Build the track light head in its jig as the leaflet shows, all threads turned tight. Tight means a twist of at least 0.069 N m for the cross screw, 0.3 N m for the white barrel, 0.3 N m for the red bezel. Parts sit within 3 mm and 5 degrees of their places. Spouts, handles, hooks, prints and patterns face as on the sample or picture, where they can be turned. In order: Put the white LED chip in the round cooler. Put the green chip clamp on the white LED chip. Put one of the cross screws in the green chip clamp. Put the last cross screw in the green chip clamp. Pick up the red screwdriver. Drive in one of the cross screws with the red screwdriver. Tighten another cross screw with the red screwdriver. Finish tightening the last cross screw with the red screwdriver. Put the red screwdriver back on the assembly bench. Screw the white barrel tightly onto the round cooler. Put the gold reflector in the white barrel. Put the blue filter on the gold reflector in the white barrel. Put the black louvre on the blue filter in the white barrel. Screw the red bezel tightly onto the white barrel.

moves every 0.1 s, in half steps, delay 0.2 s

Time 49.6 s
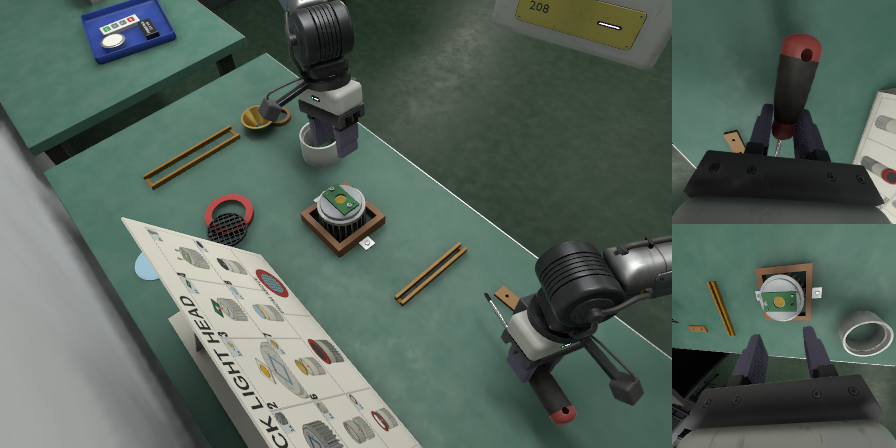C555 R493637383506598479432520571046e467588472 L558665301491598481407485467028e640606325

R526442450519526477500 L471464542490536517500
R524440449519526477500 L469466542490536517500
R526442448520526479500 L469468544488536518500
R524446449522526479500 L469468544486536518500
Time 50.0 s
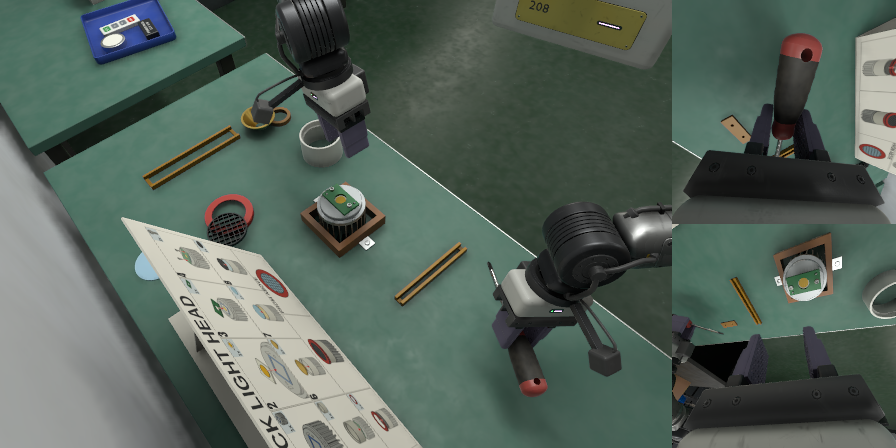C555 R498627374518598488448520583046e471582459 L552658308476595479404474490028e644604324

R524452453524526481500 L469472544486534516500
R523460457524526481500 L467474544484534516500
R518476466524526481500e532488446 L465474547482534516500
R513488476524524483500e525498459 L468476548482532516500
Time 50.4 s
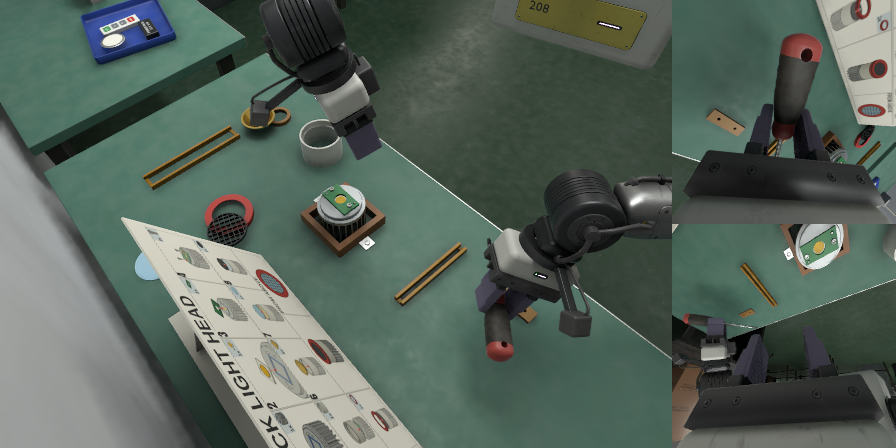C555 R503614362532595500469511594046e477578445 L545651318458588479410462520028e646603324

R508496487515514490500e515500474 L468476550480532517500
L468478548480530519500
R500500500500500500500 L466478549478530519500
L466482549478530517500
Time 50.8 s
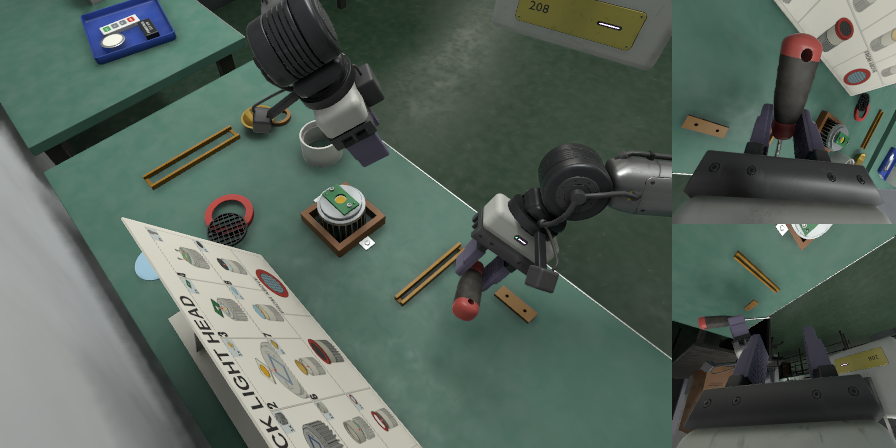C555 R506611358542591507482500598046e483577436 L538646328443579478422457546028e645603324

R498500500 L466482551476528517500e482496502
Re498506500 L466484551474528517500e478500503
L468482550472526516500e476510505
L466482551472526518500e476512505
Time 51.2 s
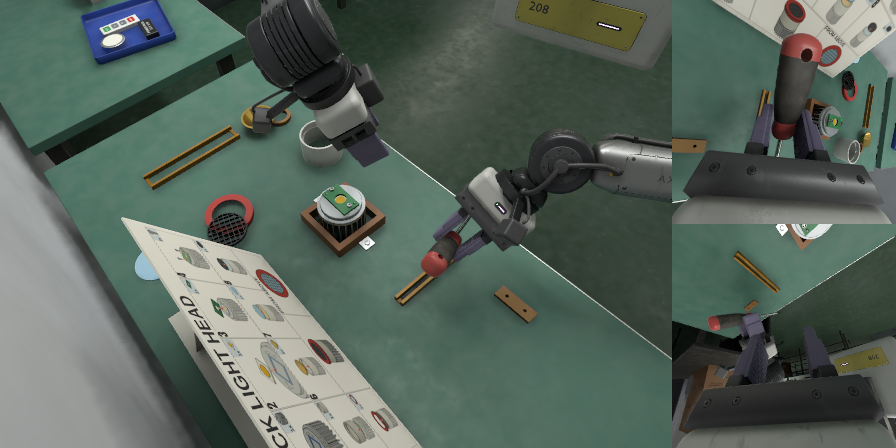C555 R506612358542591507482500598046e483577436 L531643338430568479439458568028e642603325

L466488549472524518500
L468490548472522518500
L470488548470522518500
L471492544468520518500
